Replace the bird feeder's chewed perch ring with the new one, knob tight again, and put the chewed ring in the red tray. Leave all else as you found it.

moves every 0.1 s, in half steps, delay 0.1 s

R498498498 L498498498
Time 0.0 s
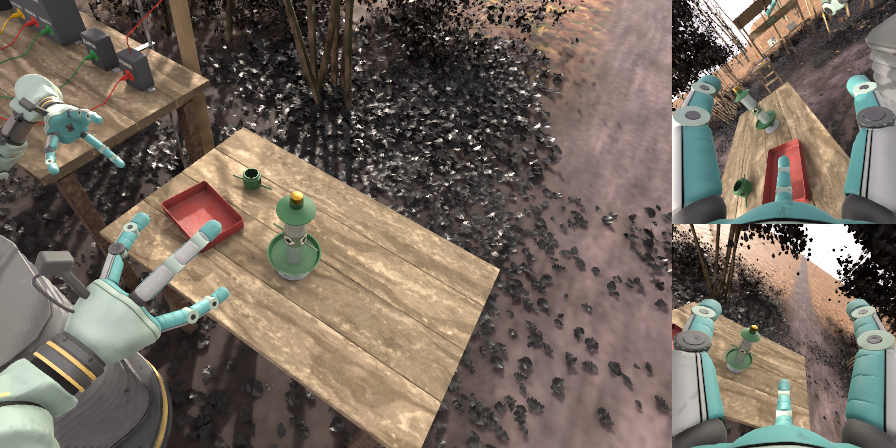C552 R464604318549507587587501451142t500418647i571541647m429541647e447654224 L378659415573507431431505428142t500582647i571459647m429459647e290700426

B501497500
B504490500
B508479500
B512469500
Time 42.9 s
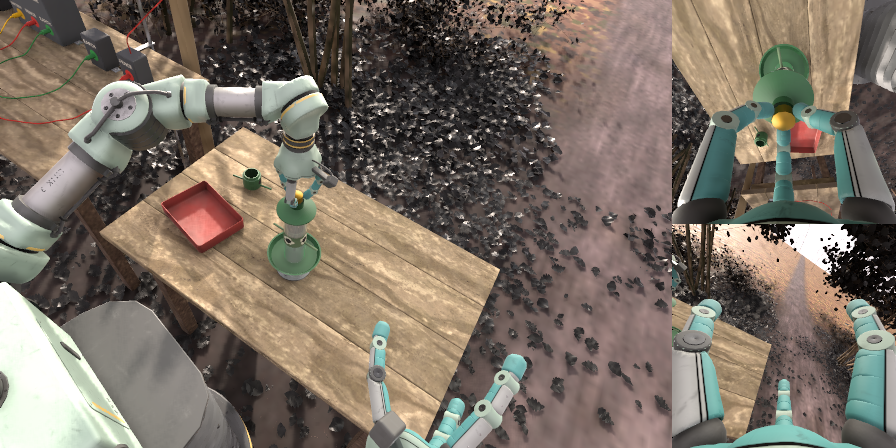C552 R541604284549507587587501450142t500418647i571541647m429541647e524653190 L495658391500600500492500400026t500520647i519489647m482490647e425607384

L498498500500370500500t500492495i486509493m511506494
L496496500500366500500t500491496m511507495e508514501
L496496500500364500500t500490495i486508493m512507494
L496496498500364500500t500488495i484508492m514508493
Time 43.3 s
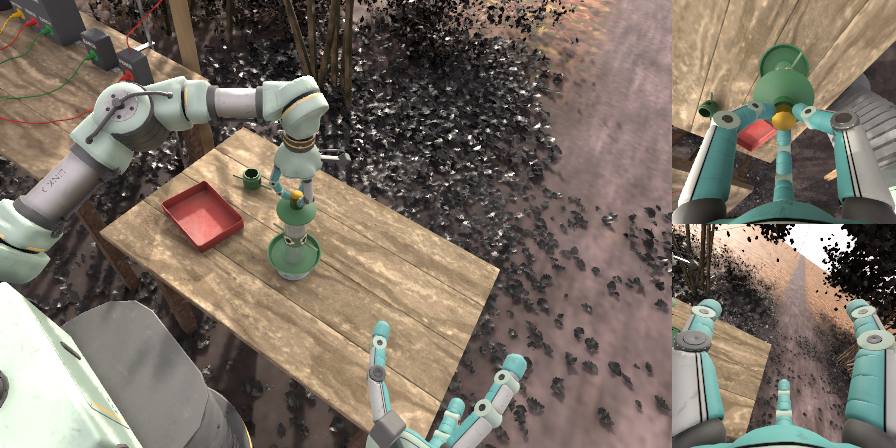C552 R542604284549507587587501450142t500418647i571541647m429541647e524653190 L495658391500600500568500427022t500520646i517491646m484491646e425609385

L496496500500364500500
L496496500502364500500i484508492
L496496500502364500500
L496496500500364500500
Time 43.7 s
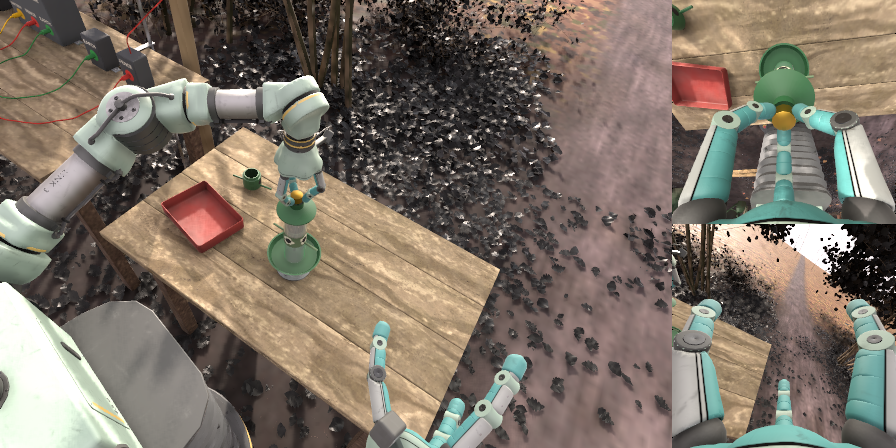C552 R542604284549507587587501450142t500418647i571541647m429541647e524653190 L495658391500600500600500506022t500519646i517491646m484491646e425610385

L496496500500364500500
L496496500500364500500
L494494499502364500500e506516503
L494494499500364500500
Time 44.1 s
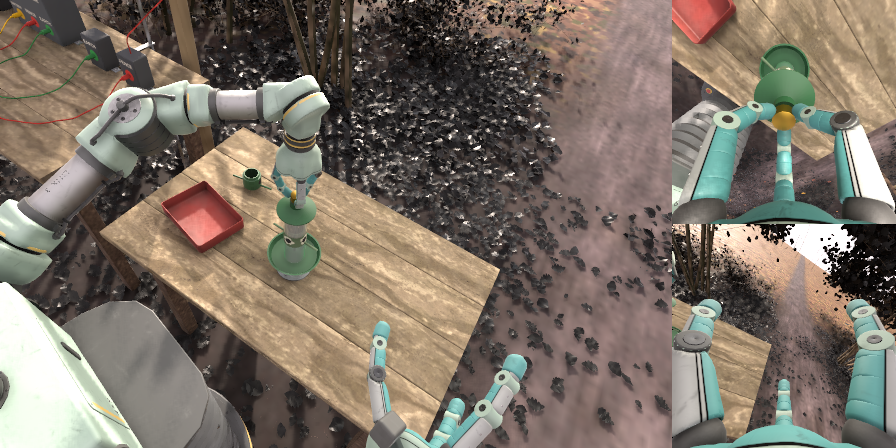C552 R542604284549507587587501450142t500418647i571541647m429541647e524653190 L495657391499600500550500586022t500519646i517491646m483491646e426612386

L494494501500364500500
L494494501500366500500
L494494499502366500500
L494494499500364500500
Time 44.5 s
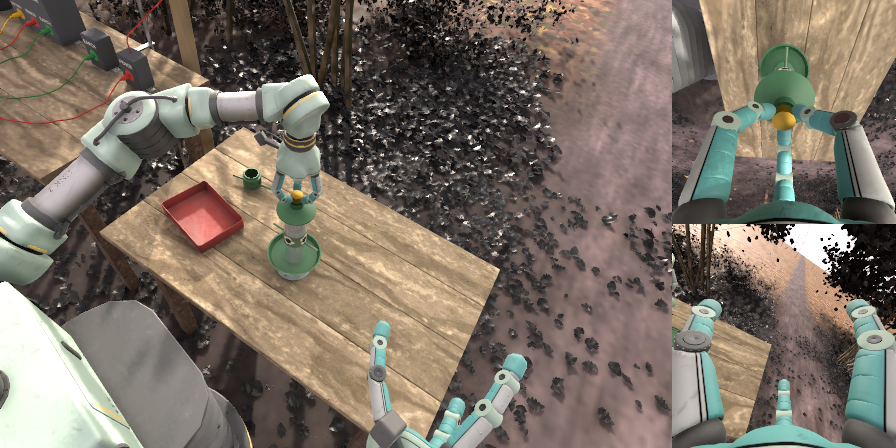C552 R542604284549507587587501450142t500418647i571541647m429541647e524653190 L495657391500600500466500594022t500519646i517490646m483491646e426614387

L494494499500364500500
L496494498500364500500t500488494i485510492m515508492
L496494498500366500500
L496494498500368500500
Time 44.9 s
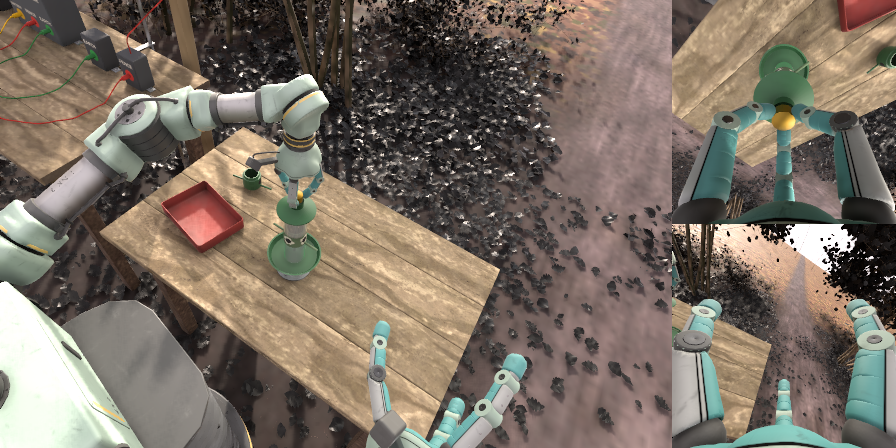C552 R542604284549507587587501450142t500418647i571541647m429541647e524653190 L495657392500600500410500544022t500519646i517491646m484490646e427616387

L496494498500376500500
L496494498500404500500e512516497
L496494498500434500500
L496494498500466500500
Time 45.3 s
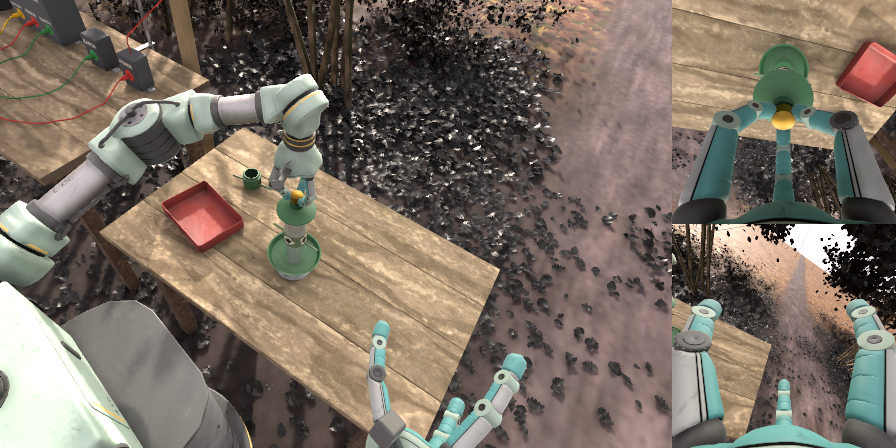C552 R542604284549507587587501450142t500418647i571541647m429541647e524654190 L495657392500600500403500474022t500519646i518491646m484490646e427619388

L496494496500486500500
hold
hold
L496494498i483508491m513509493
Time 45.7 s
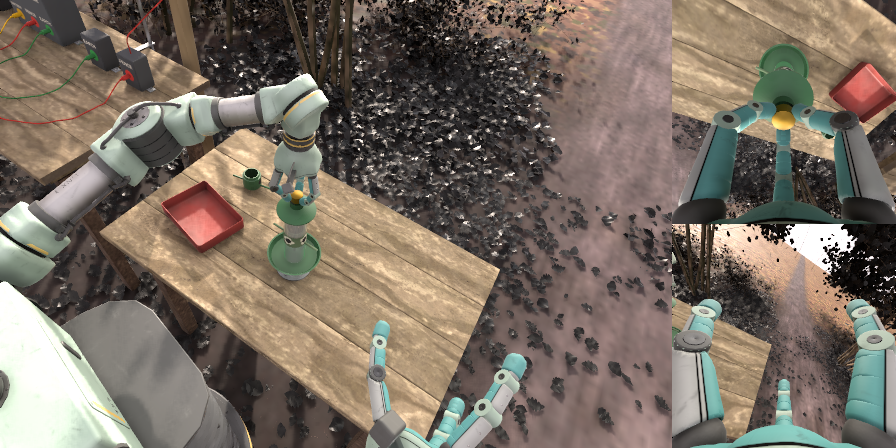C552 R542604284549507587587501450142t500418647i571541647m429541647e524653190 L495657392500600500407500464022t500519646i518491646m484490646e427620388

L496498498
hold
hold
hold
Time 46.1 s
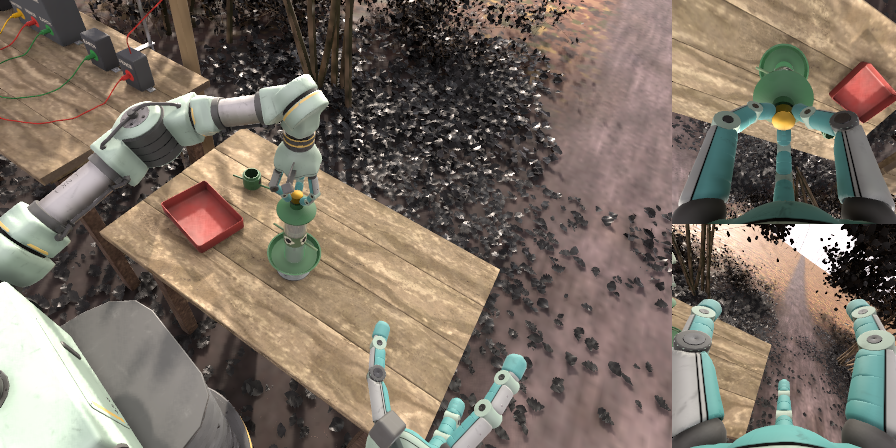C552 R541604284549507587587501450142t500418647i571541647m429541647e524654190 L495657392500600500406500465022t500519646i517491646m484491646e427620388

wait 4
Li485509492m513508493
L496496498500502500500t500494498i493504497m506504498
L498494498500506500500t500501500i500500501m500500501
L498494498500518500500t500502500i501499500m499499500
L498496498500534500500t500503500i502499500m498498500
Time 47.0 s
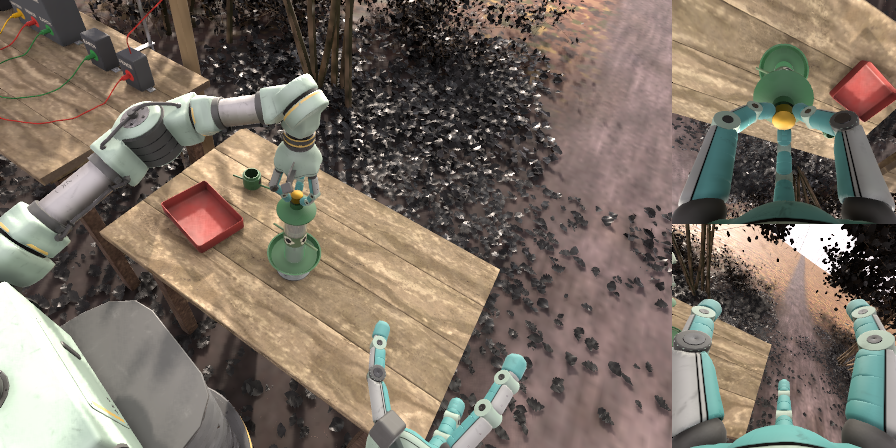C552 R541604284549507587587501450142t500418647i571541647m429541647e524654190 L495657391500600500405500469025t500521647i518490647m482490647e428619387

L496498498500562500500i502499499
L496498498500590500500m499499499
L496496500500610500500
L496496500500620500500
